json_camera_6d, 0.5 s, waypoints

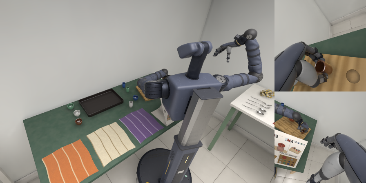R 628 -253 1152, -18 84 51, -47 -53 71, 96, tips 15 -12 123, 21 106 124, 4 106 125, -13 107 122, -28 104 102. L 303 -71 1638, -6 80 59, -45 51 -74, 28, tips 15 -23 124, 24 -65 126, 6 -65 126, -10 -43 56, -22 -42 51. Base. Camera 1760, 7 -80 -59
{"right": {"position": [0.628, -0.253, 1.152], "rotation": [-0.864, 0.112, -0.490, -0.470, -0.527, 0.708], "gripper": 0.096, "thumb": [0.015, -0.012, 0.123], "index": [0.021, 0.106, 0.124], "middle": [0.004, 0.106, 0.125], "ring": [-0.013, 0.107, 0.122], "little": [-0.028, 0.104, 0.102]}, "left": {"position": [0.303, -0.071, 1.638], "rotation": [0.893, 0.309, -0.327, -0.446, 0.507, -0.738], "gripper": 0.028, "thumb": [0.015, -0.023, 0.124], "index": [0.024, -0.065, 0.126], "middle": [0.006, -0.065, 0.126], "ring": [-0.010, -0.043, 0.056], "little": [-0.022, -0.042, 0.051]}, "base": [0.000, 0.000, 0.000]}

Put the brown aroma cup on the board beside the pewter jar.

{"right": {"position": [0.628, -0.253, 1.152], "rotation": [-0.864, 0.113, -0.490, -0.470, -0.527, 0.708], "gripper": 0.096, "thumb": [0.015, -0.012, 0.123], "index": [0.021, 0.106, 0.124], "middle": [0.004, 0.106, 0.125], "ring": [-0.013, 0.107, 0.122], "little": [-0.028, 0.104, 0.102]}, "left": {"position": [0.303, -0.071, 1.637], "rotation": [0.893, 0.309, -0.328, -0.446, 0.507, -0.737], "gripper": 0.049, "thumb": [0.015, -0.011, 0.124], "index": [0.024, -0.081, 0.126], "middle": [0.006, -0.080, 0.126], "ring": [-0.010, -0.041, 0.059], "little": [-0.022, -0.042, 0.054]}, "base": [0.000, 0.000, 0.000]}
